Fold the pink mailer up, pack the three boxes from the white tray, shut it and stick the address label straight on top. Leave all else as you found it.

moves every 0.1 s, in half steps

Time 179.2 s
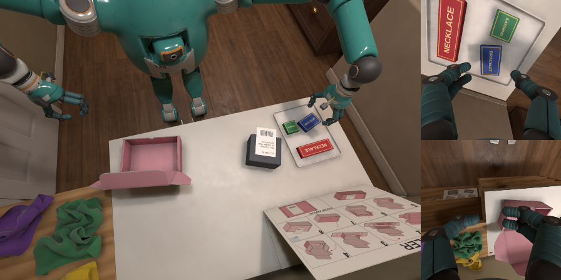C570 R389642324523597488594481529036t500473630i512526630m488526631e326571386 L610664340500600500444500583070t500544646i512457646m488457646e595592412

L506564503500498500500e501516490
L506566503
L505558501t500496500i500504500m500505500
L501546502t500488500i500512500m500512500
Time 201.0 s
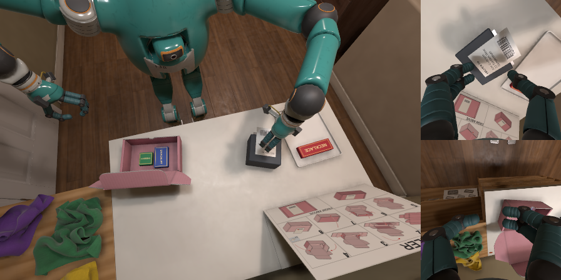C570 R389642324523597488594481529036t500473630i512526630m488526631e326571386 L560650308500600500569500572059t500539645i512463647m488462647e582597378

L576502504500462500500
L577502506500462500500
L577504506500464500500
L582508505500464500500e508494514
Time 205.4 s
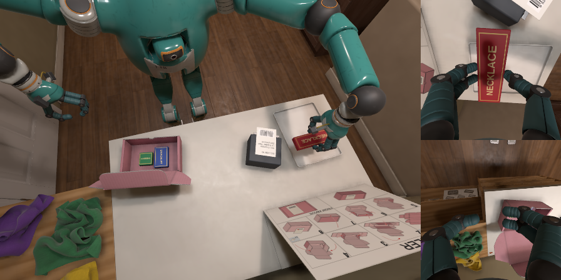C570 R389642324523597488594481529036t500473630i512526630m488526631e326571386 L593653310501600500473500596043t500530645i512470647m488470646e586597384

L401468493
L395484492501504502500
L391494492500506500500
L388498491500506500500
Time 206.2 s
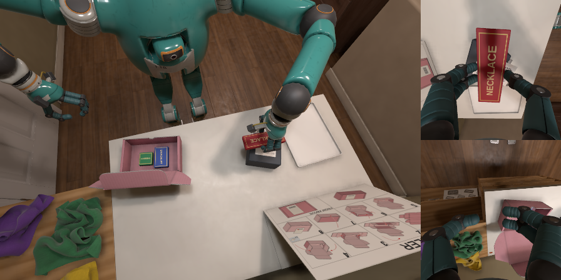C570 R389642324523597488594481529036t500473630i512526630m488526631e326571386 L546648307501600500480500598043t500530645i512470647m488470646e578596373

L389500493500506500500
L389500493499506503500
L389500493499506503500e451498452
L391500492500506500500
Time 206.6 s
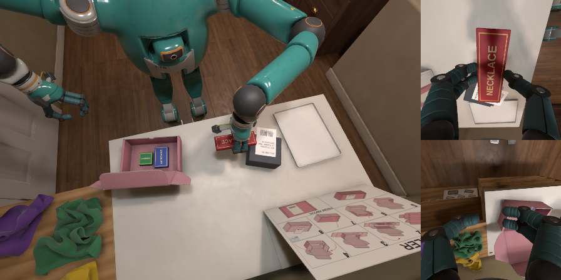C570 R389642324523597488594481529036t500473630i512526630m488526631e326571386 L521648306500600500485500599043t500530645i512470647m488470646e569597363

L390498490500506500500
L390500490
L390500490501504502500
L390500490501506502500
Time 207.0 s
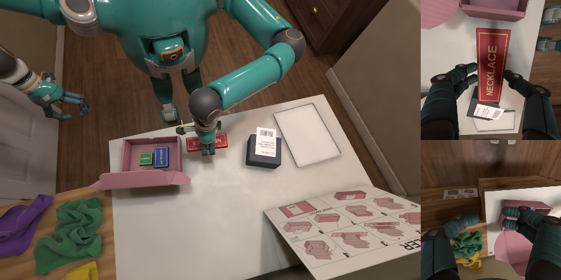C570 R389642324523597488594481529036t500473630i512526630m488526631e326571386 L497648304500600500488500599043t500530645i512470647m488470646e553598352

L391500488e415494462
L391500488498504501500e411490467
L391500488
L393504488498504501500
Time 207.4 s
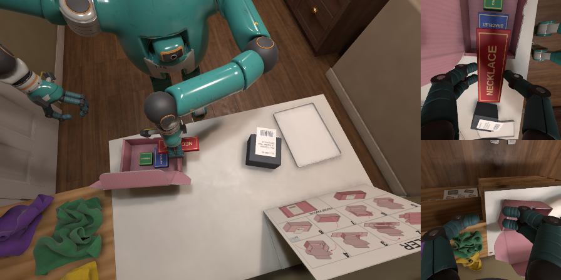C570 R389642324523597488594481529036t500473630i512526630m488526631e326571386 L473648301500600500491500600043t500530645i512470647m488470646e533597344

L396510489
L401516489500502500500
L421518491
L440516493
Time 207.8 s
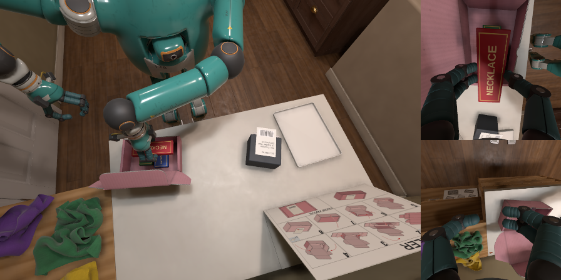C570 R389642324523597488594481529036t500473630i512526630m488526631e326571386 L452652299500600501493499600043t500530645i512470647m488470646e512598342

L466510497
L486506499
L496502498
hold
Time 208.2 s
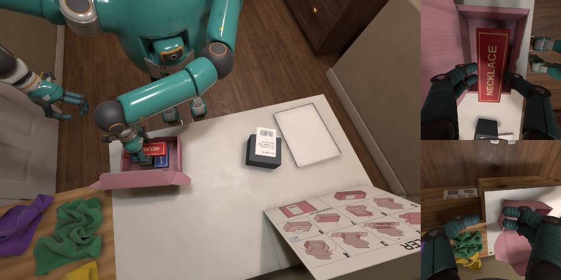C570 R389642324523597488594481529036t500473630i512526630m488526631e326571386 L447653298500600500493500600043t500530645i512470647m488470646e507599343

hold
hold
L500514500
L500532500
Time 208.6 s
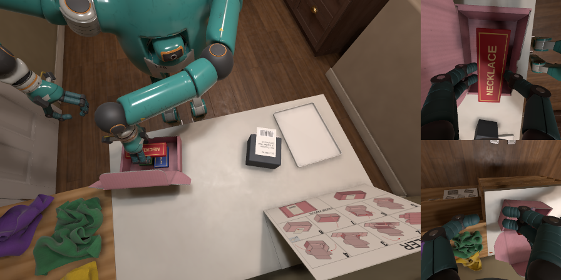C570 R389642324523597488594481529036t500473630i512526630m488526631e326571386 L447655298500600500493500600043t500530645i512470647m488470646e507600343

L501556502e502524499
L500572500
L500574500
L500564500t500493499i500506499m500506499
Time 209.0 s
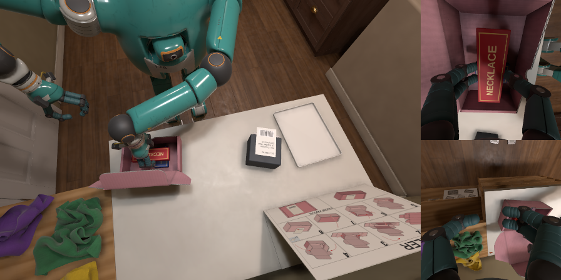C570 R389642324523597488594481529036t500473630i512526630m488526631e326571386 L447670298500600500493500600043t500530645i512470647m488470646e506607343

L502548499t500498500i500502500m500502500
L500534500t500501500i500499500m500499500
L500518500t500502500i500498500m500498500
L500510500t500503500i500497500m500497500
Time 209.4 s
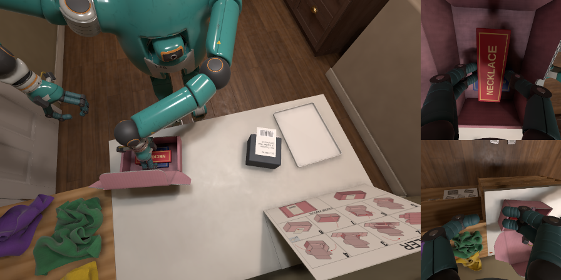C570 R389642324523597488594481529036t500473630i512526630m488526631e326571386 L447677298500600500493500600047t500533645i512468647m488468647e506611343

hold
hold
Li500499500
Li500499500m500499500
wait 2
L500488500
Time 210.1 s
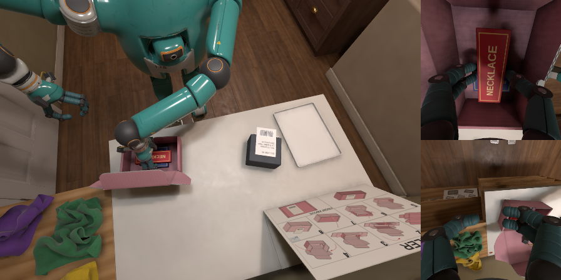C570 R389642324523597488594481529036t500473630i512526630m488526631e326571386 L447677298500600500493500600051t500534646i512466647m488466646e506612343

L500474500
L500454500
L500438500
L501424502e503452498
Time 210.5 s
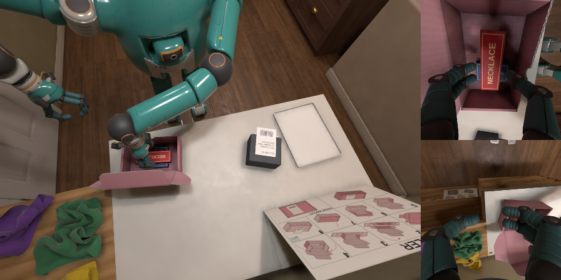C570 R389642324523597488594481529036t500473630i512526630m488526631e326571386 L447666298500600500493500600051t500534646i512466647m488466646e507607343

L504418502499504498500
L513428502498512497500
L519450505498520497500
L528466504495526496500
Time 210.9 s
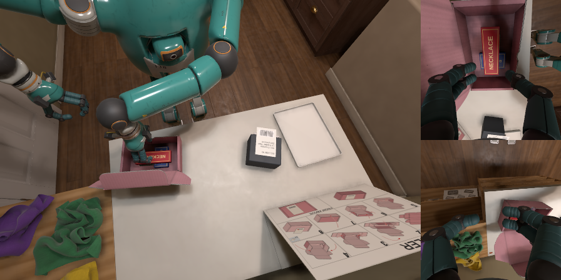C570 R389642324523597489594481529036t500473630i512526630m488526631e326571386 L450651299502600498504502600051t500535646i512466647m488466646e509598343

L535480508494532494500
L537488508495536491500
L537490508495536491500
L539490507496536493500
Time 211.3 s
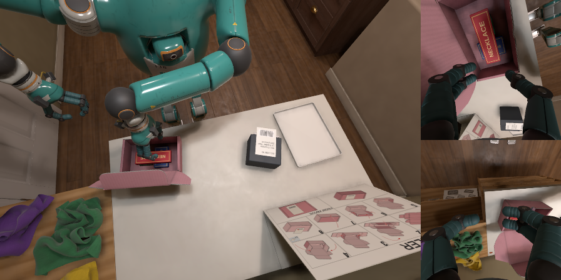C570 R389642324523597488594481529036t500473630i512526630m488526631e326571386 L458648300506600492531505595051t500535646i512466647m488466646e518595343

L539488507494536494500
L537488508493536492500e542482505
L537488508495536491500
L537488508496536493500
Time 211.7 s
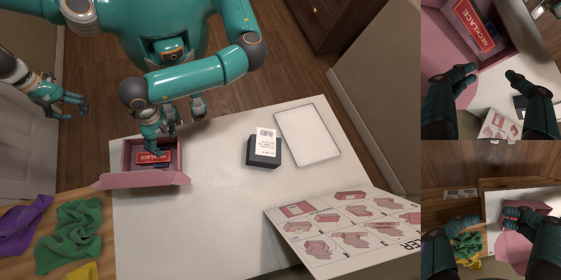C570 R389642324523597488594481529036t500473630i512526630m488526631e326571386 L467646302508599486556507583051t500535646i512466647m488466646e527592344

L538486506494536494500
L539488507493536492500
L539488507493536492500
L537490508496536493500
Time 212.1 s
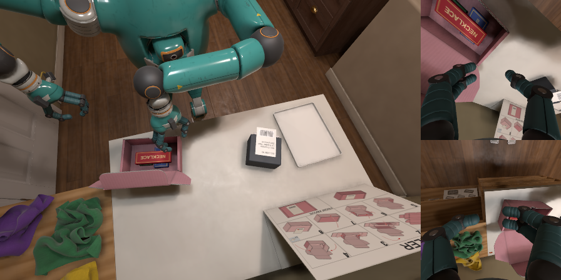C570 R389642324523597488594481529036t500473630i512526630m488526631e326571386 L475643303508597479577507563051t500535646i512466647m488466646e537591346

L537490508496536493500
L539488507493536492500
L539486507493536492500
L539488507496536493500
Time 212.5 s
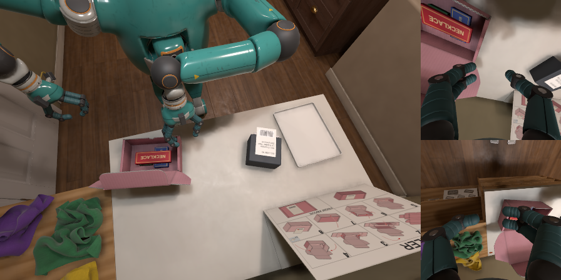C570 R389642324523597488594481529036t500473630i512526630m488526631e326571386 L484640305507596472592505539051t500535646i512466647m488466646e547589350

L539488507496536493500e545488525
L537488508493536492500
L535488508493534492500
L531492505497526495500
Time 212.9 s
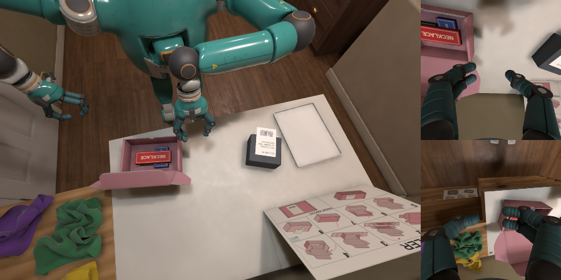C570 R389642324523597488594481529036t500473630i512526630m488526631e326571386 L492638306504594467599501514051t500535646i512466647m488466646e557587355

L523494503498520497500
L510498501
hold
L500500500500500500500
hold
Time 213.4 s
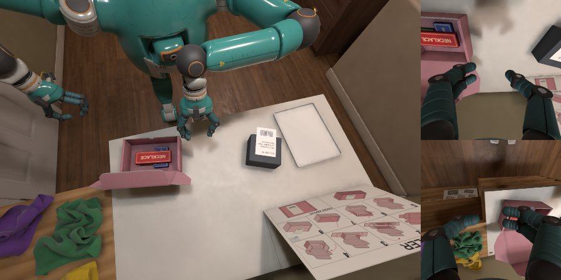C570 R389642324523597488594481529036t500473630i512526630m488526631e326571386 L494637307502594466600500507051t500535646i512466647m488466646e560587358

Lt500501500
Lt500507502i500494501m500494502
Lt500519504i500481503m500481503
Lt500530502i500473502m500471502
Lt500533498i500468498m500471499
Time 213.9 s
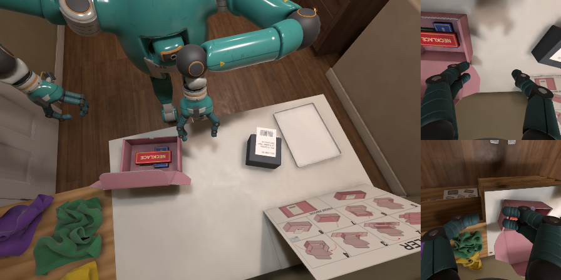C570 R389642324523597488594481529036t500473630i512526630m488526631e326571386 L494637307502594466600500507087t500553649i512449650m488448650e560587358

Lt500522496i500477497m500478497
Lt500511496
Lt500504498m500494498
Lt500501499
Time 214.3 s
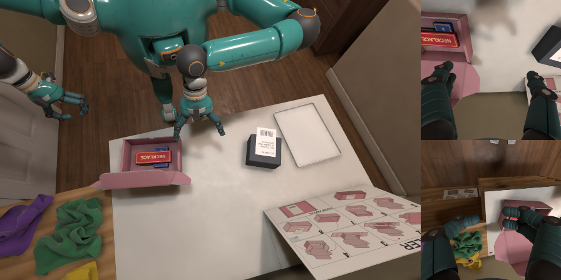C570 R389642324523597488594481529036t500473630i512526630m488526631e326571386 L494637307502594466600500507126t500575645i512426647m488427647e560587358

L502500499t500495501i500504500m500503500
L515500494502502503500t500487501i500512500m500512500
L530500487505504509500t500488500m500512500
L549500481508504514500t500490499i500510499m500510499
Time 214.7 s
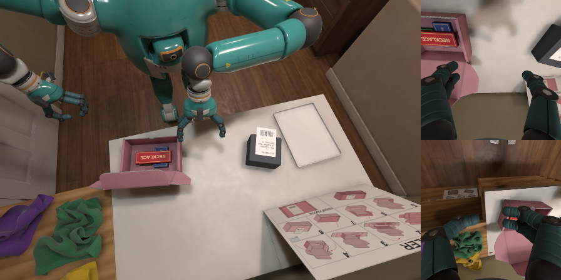C570 R389642324523597488594481529036t500473630i512526630m488526631e326571386 L497637305499595468600503506110t500564646i512437647m488437647e563588360

L559498477508504518500t500494499i500510499m500510499
L549498481506504515500t500495500i500511500m500511500
L530500487505502509500t500495500i500512500m500512500
L512500493t500493500i500512497m500513496
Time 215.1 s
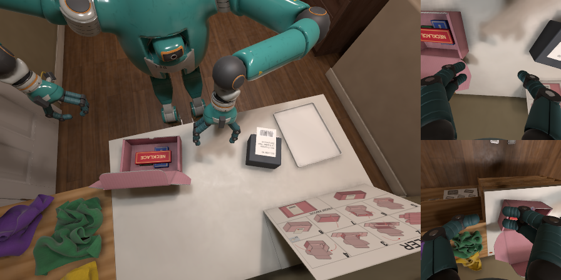C570 R389642324523597488594481529036t500473630i512526630m488526631e326571386 L507637301488596473599513504090t500557646i512450647m488450647e570591365

Lt500492500i500512493m500512492
Lt500492500i500513486m500513485
Lt500491498i500512487m500512488
Lt500491494i500509491m500504493
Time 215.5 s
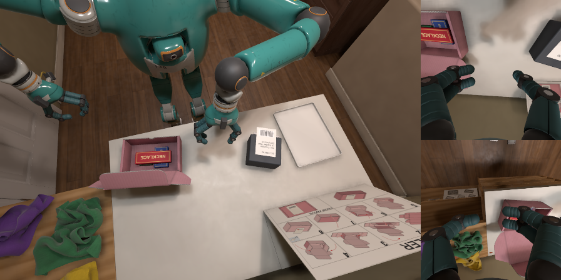C570 R389642324523597488594481529036t500473630i512526630m488526631e326571386 L507637301488596473599513504062t500547645i512467634m488468633e570591365

Lt500491491i500503497m500503498 B496498497
Lt500489487i500502499m500503499 B486493489
Lt500489490 B472486478
Lt500495499i500503499 B460481468
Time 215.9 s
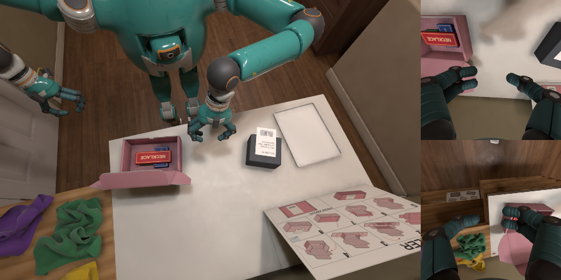C570 R382642331523597488595481526036t500473630i512526630m488526631e321571395 L499638303487596474599514501044t500532632i512471631m488472631e564591366

Lt500505504i500501500 B453478463
Lt500501499 B452478463
Lt500498495 B458480467
Lt500495495 B468485474
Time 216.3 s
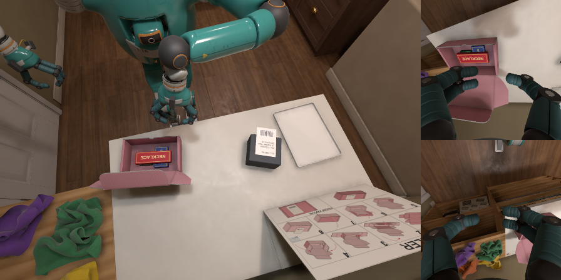C570 R357642358522596485597481515036t500473630i512526630m488526631e305571428 L471637318485596475599513490043t500532631i512472630m488472630e543591372

Lt500501499 B482491485
Lt500498500
hold
hold
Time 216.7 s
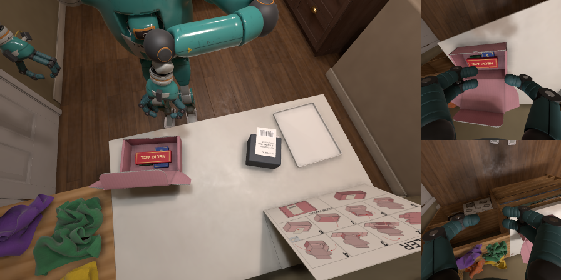C570 R353642364521596485597481513036t500473630i512526630m488526631e301571436 L465637321484596476598513487041t500530630i512472631m488472630e538591374

hold
hold
hold
hold
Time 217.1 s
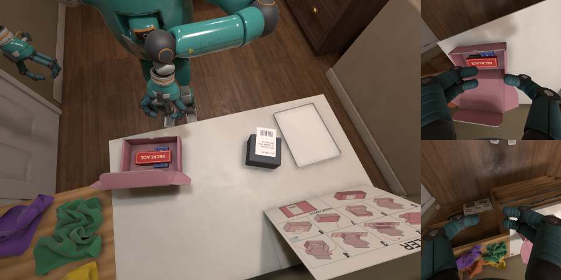C570 R353642364521597485597481513036t500473630i512526630m488526631e301571435 L465637321484596476598513487040t500529630i512472631m488472630e538591374

hold
hold
hold
R506500487499498498500 L510500489498504504500
